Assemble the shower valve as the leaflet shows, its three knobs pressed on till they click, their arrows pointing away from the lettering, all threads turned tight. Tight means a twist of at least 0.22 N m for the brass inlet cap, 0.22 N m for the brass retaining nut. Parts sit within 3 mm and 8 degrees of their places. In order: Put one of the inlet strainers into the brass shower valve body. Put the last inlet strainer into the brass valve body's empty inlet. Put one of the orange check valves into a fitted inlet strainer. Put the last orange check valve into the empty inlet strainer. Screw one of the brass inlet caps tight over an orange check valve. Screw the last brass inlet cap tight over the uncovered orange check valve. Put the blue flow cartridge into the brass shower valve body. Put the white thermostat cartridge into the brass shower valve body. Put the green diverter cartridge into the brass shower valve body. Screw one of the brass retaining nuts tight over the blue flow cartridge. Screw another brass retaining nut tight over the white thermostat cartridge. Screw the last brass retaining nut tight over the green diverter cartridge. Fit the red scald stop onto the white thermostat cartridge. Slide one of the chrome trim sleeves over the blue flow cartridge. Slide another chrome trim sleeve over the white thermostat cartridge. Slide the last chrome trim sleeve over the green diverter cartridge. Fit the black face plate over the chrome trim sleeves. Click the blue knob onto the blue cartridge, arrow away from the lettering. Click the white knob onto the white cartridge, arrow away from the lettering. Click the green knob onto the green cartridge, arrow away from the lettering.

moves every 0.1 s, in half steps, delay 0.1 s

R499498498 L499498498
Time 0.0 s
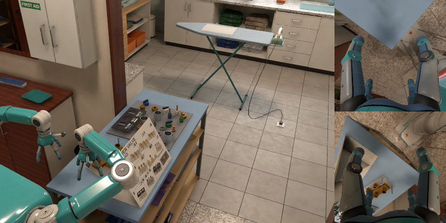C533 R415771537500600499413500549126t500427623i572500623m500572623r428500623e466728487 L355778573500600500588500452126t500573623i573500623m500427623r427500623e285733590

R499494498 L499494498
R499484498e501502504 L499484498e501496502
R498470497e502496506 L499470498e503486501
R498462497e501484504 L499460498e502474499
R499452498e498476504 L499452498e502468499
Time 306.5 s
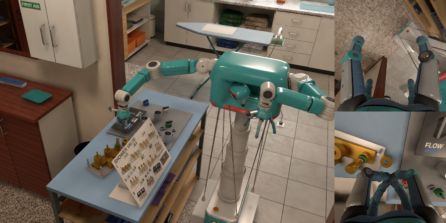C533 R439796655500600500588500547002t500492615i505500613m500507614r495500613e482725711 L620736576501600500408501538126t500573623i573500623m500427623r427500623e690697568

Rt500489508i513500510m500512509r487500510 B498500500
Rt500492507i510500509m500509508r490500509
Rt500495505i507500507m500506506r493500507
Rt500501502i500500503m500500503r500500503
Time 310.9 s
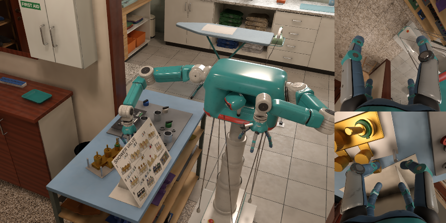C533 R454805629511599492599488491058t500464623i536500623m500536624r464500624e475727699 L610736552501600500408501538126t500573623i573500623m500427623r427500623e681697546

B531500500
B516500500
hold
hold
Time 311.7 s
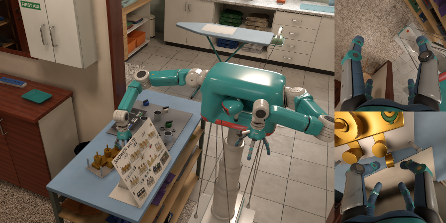C533 R449805619511599492599488490058t500464623i536500623m500536624r464500624e470727687 L606736542501600500408501539126t500573623i573500623m500427623r427500623e676697533

hold
hold
hold
R507512492
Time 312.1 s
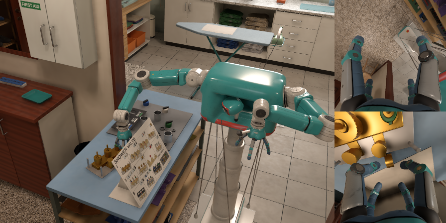C533 R449805619511599492599488490058t500464623i536500623m500536624r464500624e470727687 L606736542501600500408501539126t500573623i573500623m500427623r427500623e676697533

R515528486
R519540479
R518544476500498500500
R513542483
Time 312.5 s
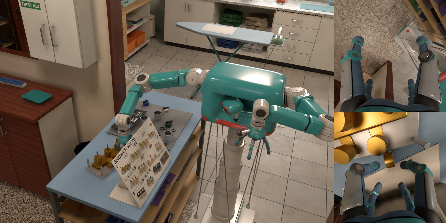C533 R453813615511599492599488491058t500464623i536500623m500536624r464500624e471734683 L606736542501600500408501539126t500573623i573500623m500427623r427500623e676697533

R509536492
R505530497
R500526500
R495514494
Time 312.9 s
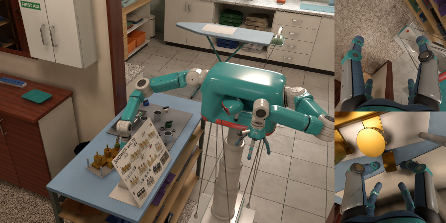C533 R454821614511599492599488492058t500464623i536500623m500536624r464500624e472739680 L606736542501600500408501539126t500573623i573500623m500427623r427500623e676697533

R492502491
R495494490
R495490490
R493490489
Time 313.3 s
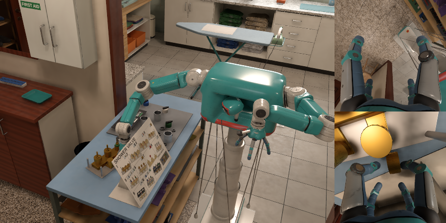C533 R453821612511599492599488492058t500464623i536500623m500536624r464500624e472740678 L606736542501600500408501539126t500573623i573500623m500427623r427500623e676697533

R493492489
R493492489
R495492488
R495494488
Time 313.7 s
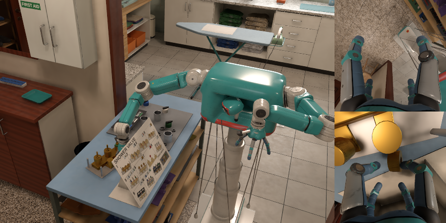C533 R451819609511599492599488491058t500464623i536500623m500536624r464500624e472740676 L606736542501600500408501539126t500573623i573500623m500427623r427500623e676697533

R493494489
R493496489
R493498489
R493498489
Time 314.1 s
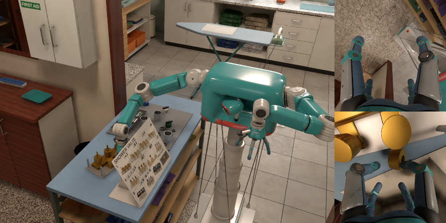C533 R449819606511599492599488492058t500464623i536500623m500536624r464500624e472741672 L606736542501600500408501539126t500573623i573500623m500427623r427500623e676697533

R493496489
hold
hold
R500498500
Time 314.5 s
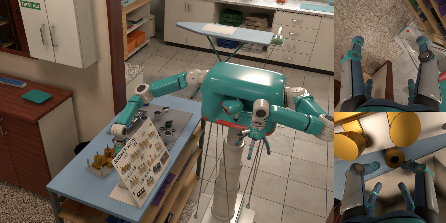C533 R448819604511599492599488492058t500464623i536500623m500536624r464500624e472742670 L606736542501600500408501539126t500573623i573500623m500427623r427500623e676697533

hold
R501498502500502500500
R498502514505508506500
R494506525509516511500
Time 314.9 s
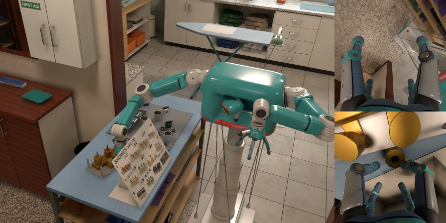C533 R448819605511599492599489490058t500464623i536500623m500536624r464500624e472742670 L606736542501600500408501539126t500573623i573500623m500427623r427500623e676697533

R495510530510520514500
R495514530511518512500
R497520522508512509500
R499524510503506505500
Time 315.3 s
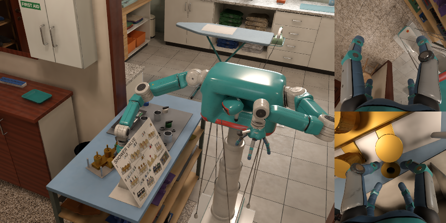C533 R446822611501600499597499477058t500464623i536500623m500536624r464500624e472741673 L606736542501600500408501539126t500573623i573500623m500427623r427500623e676697533

R501524504
R499520502
hold
R502500501
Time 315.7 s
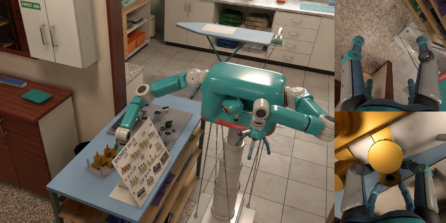C533 R446828611500600500597500475058t500464623i536500623m500536624r464500624e473744672 L606736542501600500408501539126t500573623i573500623m500427623r427500623e676697533

hold
Rt500504501i495500500m500494500r506500500
hold
Rt500505500i494500500m500494500r506500500
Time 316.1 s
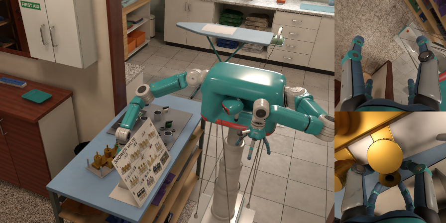C533 R447828611500600500597500475052t500467624i533500623m500532624r468500624e473744672 L606736542501600500408501539126t500573623i573500623m500427623r427500623e676697533

Rt500506500i494500500m500494500r506500500
Rt500506500i494500500m500494500r506500500
Rt500506500i494500500m500494500r506500500
Rt500501499i494500499m500499499r502500499
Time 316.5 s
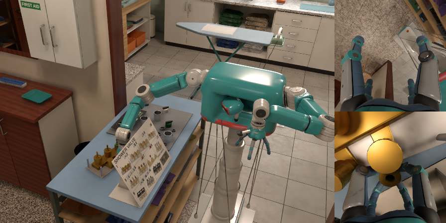C533 R447828611500600500597500475042t500472624i528500624m500527624r472500624e473744672 L606736542501600500408501539126t500573623i573500623m500427623r427500623e676697533

Rt500509496i488500495m500486494r514500494
Rt500518492i476500489m500475488r526500488
Rt500518492i476500488m500474487r526500487
Rt500519492i474500487m500473487r527500487
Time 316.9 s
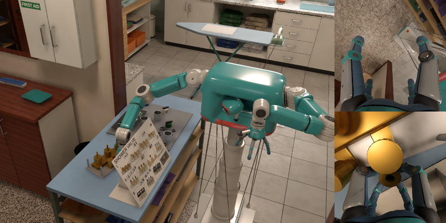C533 R447828611500600500597500475039t500474623i526500623m500526623r474500623e473744672 L606736542501600500408501539126t500573623i573500623m500427623r427500623e676697533

Rt500516493i477500489m500476489r524500489
Rt500517493i476500489m500475488r526500488
Rt500516493i478500489m500476489r524500489
hold
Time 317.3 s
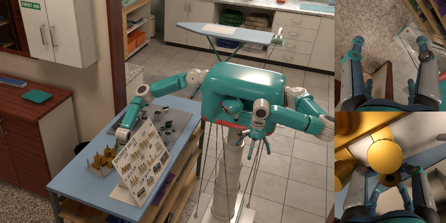C533 R447828611500600500597500475038t500474623i526500623m500526623r474500623e473744672 L606736542501600500408501539126t500573623i573500623m500427623r427500623e676697533

hold
Rt500517493i476500489m500475488r526500488
R500496500t500520491i473500486m500472486r528500485
Rt500522490i471500484m500469484r531500483
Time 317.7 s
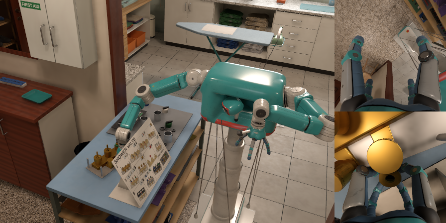C533 R447828611500600500597500475038t500474623i526500623m500526623r474500623e473744672 L606736542501600500408501539126t500573623i573500623m500427623r427500623e676697533

Rt500520491i473500486m500471485r529500485
Rt500516493i478500490m500477489r524500489
hold
R500494500
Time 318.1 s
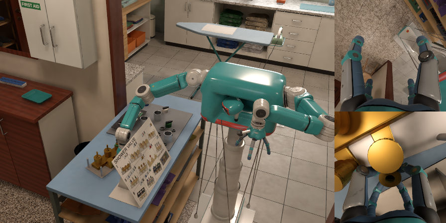C533 R446828611500600500597500475038t500474623i526500623m500526623r474500623e473744672 L606736542501600500408501539126t500573623i573500623m500427623r427500623e676697533

R500478500
R499458502t500518492i475500488m500474487r527500487
R501440502t500521490i472500485m500471485r530500484
R501426502t500523489i469500483m500468483r532500482
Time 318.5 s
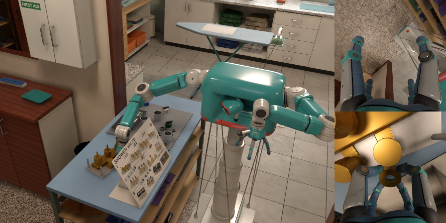C533 R446822611500600500597500475038t500474623i526500623m500526623r474500623e472742673 L606736542501600500408501539126t500573623i573500623m500427623r427500623e676697533

R500410500
R499402504500498500500
R492406520500484500500
R481422542501468498500
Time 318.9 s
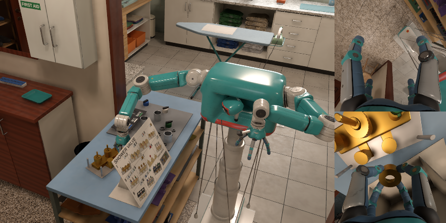C533 R446801613499600500598501480038t500474623i525500623m500525623r474500623e469728679 L606736542501600500408501539126t500573623i573500623m500427623r427500623e676697533

R469454566501448498500
R460482582500432500500
R458496590502428501500
R459496586502430501500
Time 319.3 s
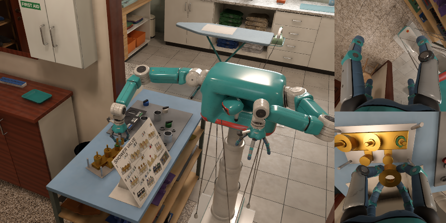C533 R438795629500600500597500525038t500474623i525500623m500525623r474500623e469717690 L606736542501600500408501539126t500573623i573500623m500427623r427500623e676697533

R468496570500444500500
R477496547500462500500
R489496524500480500500
hold
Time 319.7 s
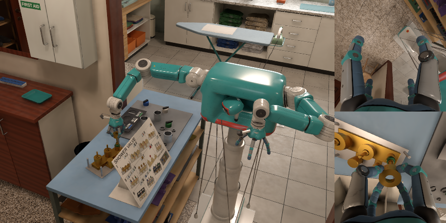C533 R433795640500600500585500552038t500474623i525500623m500525623r474500623e470712694 L606736542501600500408501539126t500573623i573500623m500427623r427500623e676697533

R499498502
hold
R502500501
R502514501
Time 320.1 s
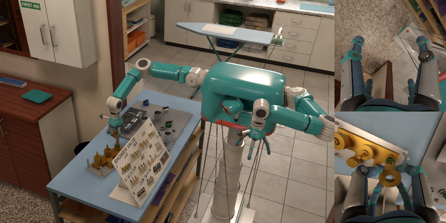C533 R432795640500600500585500553038t500474623i525500623m500525623r474500623e470712694 L606736542501600500408501539126t500573623i573500623m500427623r427500623e676697533

R500532500
R499546502498500499500
R499550502
R501546502
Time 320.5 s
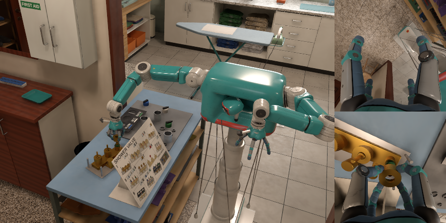C533 R432803640500600499585500553038t500474623i525500623m500525623r474500623e470717693 L606736542501600500408501539126t500573623i573500623m500427623r427500623e676697533

R502538501
R502528501
R499520502e500510494
R499516502
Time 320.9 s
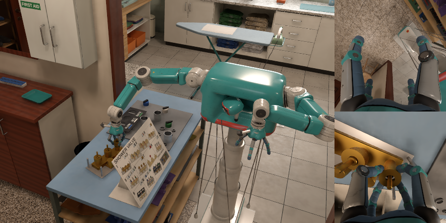C533 R432812640500600499585500553038t500474623i525500623m500525623r474500623e471724692 L606736542501600500408501539126t500573623i573500623m500427623r427500623e676697533

R502514501
R502510501
hold
hold
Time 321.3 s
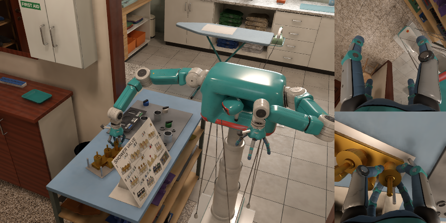C533 R432814640500600499585500553038t500474623i525500623m500525623r474500623e471726691 L606736542500600500408500539126t500573623i573500623m500427623r427500623e676697533

hold
R501500502500512500500t500521490i471500484m499470484r531500484
R501500502500528500500i472500485m499471485r529500485
R501500502500558500500t500520491i473500486m499472486
R501500502498588499500m499472486r528500486
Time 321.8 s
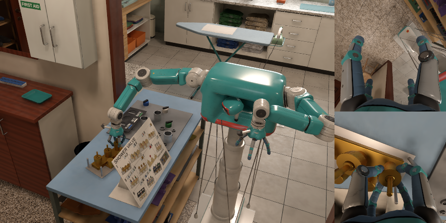C533 R432814640500600499592501540038t500474623i525500623m500525623r474500623e471726691 L606736542501600500408501539126t500573623i573500623m500427623r427500623e676697533

R501500502499602498500t500519491m499473486
R501500502501604498500i474500487m499473487
R501500502501604498500m499473487r527500487
R501500502498602499500t500519492m499474487
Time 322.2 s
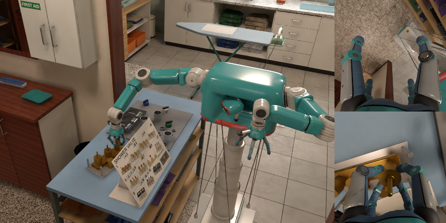C533 R432814640500600499594500467038t500474623i525500623m500526623r474500623e471727691 L606736542501600500408501539126t500573623i573500623m500427623r427500623e676697533

R501500502498604499500
R501500502500604500500m499474487
R501500502501604498500t500518492m499474487
R501500502499604498500m499474487e499498498
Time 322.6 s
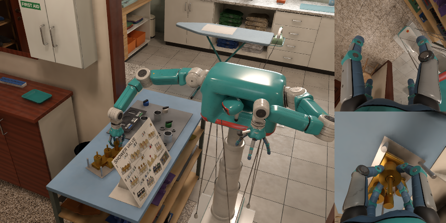C533 R432814640500600499545500411038t500474623i525500623m500526623r474500623e471727692 L606736542501600500408501539126t500573623i573500623m500427623r427500623e676697533

R501500502498604499500i475500487m499474487
R501500502500602500500m499474487
R501500504499602498500m499474487
R501500504498604499500m499474487
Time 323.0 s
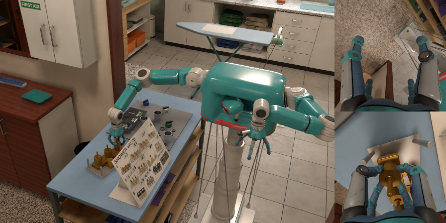C533 R432814640500600499479499402038t500474623i525500622m500526623r474500623e471727691 L606736542501600500408501539126t500573623i573500623m500427623r427500623e676697533

R501500504500604500500m499474487
R501498504498604499500m499474487
R501498504498604499500m498474487
R501498504499604498500m498474487r527501487
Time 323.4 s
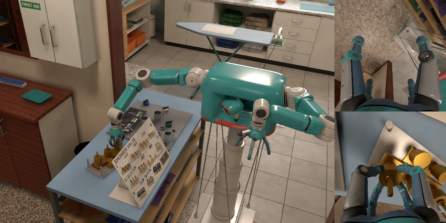C533 R432814640500600499417499445038t500474623i526500623m500526623r474500623e471727692 L606736542501600500408501539126t500573623i573500623m500427623r427500623e676697533

R501498504499604498500i474501487m498474487r527501487
R501498502500604500500i474501487m498474487r527501487e500498500
R501498502500604500500i474501487m498474487r527501487
R501498502500604500500i474501487m498474487r527501487
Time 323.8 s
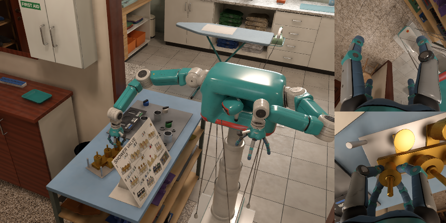C533 R432814640500600499404500528038t500474623i526500623m500526623r474500623e471728692 L606736542501600500408501539126t500573623i573500623m500427623r427500623e676697533

R501498504498604499500i474501487m498474487r527501487
R501498502498604499500i474501487m498474487r527501487
R501498502500604500500i474501487m498474487r527501487
R501498502500596500500i474501487m498474487r527501487
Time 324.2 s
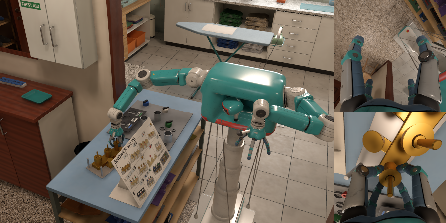C533 R432814640500600499451501587038t500474623i526500623m500526623r474500623e472729692 L606736542501600500408501539126t500573623i573500623m500427623r427500623e676697533

R501498502500560500500i474501487m498474487r527501487
R501498502500522500500i474501487m498474487r527501487e500496500
Ri474501487m498474487r527501487
Ri474501487m498474487r527501487
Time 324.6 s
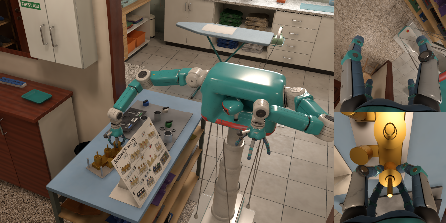C533 R432814640500600499485501599038t500474623i526500623m500526623r474500623e472729692 L606736542501600500408501539126t500573623i573500623m500427623r427500623e676697533

Rt500514494i480501491m499480491r521501491
R501500502t500505499i493500498m500493498r507500498
R501500502500496500500t500499500i501500500m500501500r499500500
R501500502500486500500t500498500i502500500m500502500r498500500
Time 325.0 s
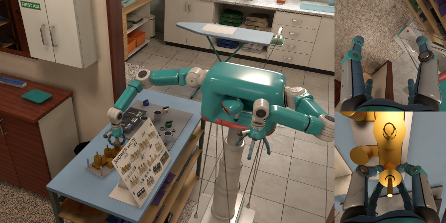C533 R432814640500600499486501599039t500473623i526500623m500526623r474500623e472729692 L606736542501600500408501539126t500573623i573500623m500427623r427500623e676697533

R501500502500472500500t500497500i503500500m500503500r497500500
R501500502499438502500t500497500i503500500m500504500r496500500
R500498500499406502500t500495500i505500500m500505500r495500500
R500496500500392500500m500504500
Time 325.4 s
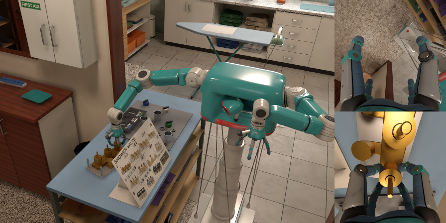C533 R433815640500600499453501588047t500469623i531500623m500530623r470500623e472729692 L606736542501600500408501539126t500573623i573500623m500427623r427500623e676697533

R500496500500390500500t500498500i502500500m500503500
R500496500499388502500
R499496502501388502500
R499498502501388502500
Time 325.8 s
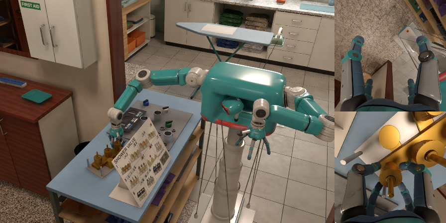C533 R432815640500600499403500525054t500466623i533500623m500533623r467500623e472728692 L606736542501600500408501539126t500573623i573500623m500427623r427500623e676697533

R500498500500390500500
R500498500500390500500e499492498
R502498501502390501500
R502496501502388501500
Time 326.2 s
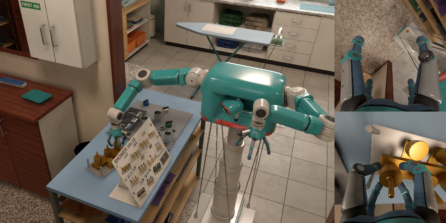C533 R432815640500600499416499446054t500466623i533500623m500534623r467500623e471727691 L606736542501600500408501539126t500573623i573500623m500427623r427500623e676697533

R502498501500388500500
R499498502500388500500
R499498502499390502500
R502498501499390502500
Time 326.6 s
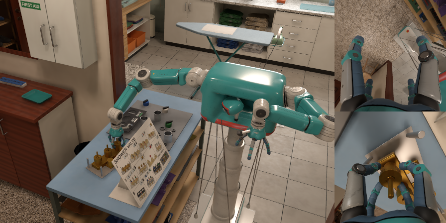C533 R432815640500600499483499401054t500466623i533500623m500534623r467500623e471727691 L606736542501600500408501539126t500573623i573500623m500427623r427500623e676697533

R502496501502388501500
R499496502502388501500
R500498500500388500500
R502498501499390502500
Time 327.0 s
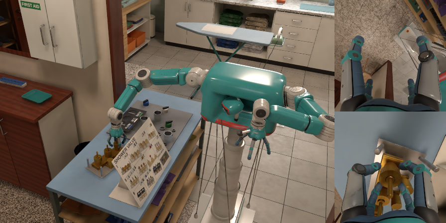C533 R432815640500600499562499421054t500466623i533500623m500534623r467500623e471727691 L606736542501600500408501539126t500573623i573500623m500427623r427500623e676697533

R502498501499390502500
R499498502501388502500
R499498502502388501500t500504500i496500500m500496500r504500500
R500496500500388500500t500505500i495500500m500495500r505500500
